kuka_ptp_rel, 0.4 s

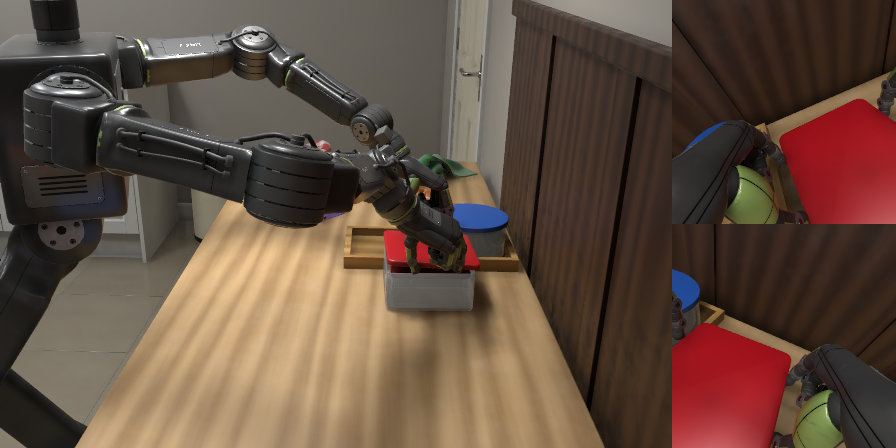R joints 82 41 -100 97 41 -56 100, 589 -149 94, 12 29 -95, 95 -33 1, 34, tips 6 15 123, 12 85 125, 6 43 73, -10 40 64, -21 39 58. L joints 94 15 -121 67 92 -25 48, 633 -3 102, -7 -30 -95, -96 28 -1, 38, tips 15 -9 125, 14 -80 126, 6 -44 74, -10 -40 66, -21 -39 60. Torso joints 430. Base. Camera 158 -1147 591, 23 90 -37, 97 -25 0

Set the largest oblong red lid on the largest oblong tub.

R: PTP_REL {A1 1.25, A2 1.89, A3 -1.14, A4 1.41, A5 1.02, A6 -2.25, A7 -2.63}
R: GRIP(36.1)
R: SET_thumb({thumb_x 6.2, thumb_y -2.3, thumb_z 0.9})
R: SET_index({index_x 2.5, index_y -1.9, index_z 1.1})
R: SET_middle({middle_x 0.0, middle_y -0.1, middle_z 0.9})
R: SET_ring({ring_x 0.0, ring_y -0.1, ring_z 1.0})
L: PTP_REL {A1 1.35, A2 0.90, A3 -1.77, A4 0.05, A5 -0.25, A6 -1.06, A7 -1.21}
L: GRIP(34.5)
L: SET_thumb({thumb_x -0.5, thumb_y -1.4, thumb_z 0.2})
L: SET_index({index_x -0.8, index_y -0.9, index_z 0.0})
SET_torso({t1 -1.6})
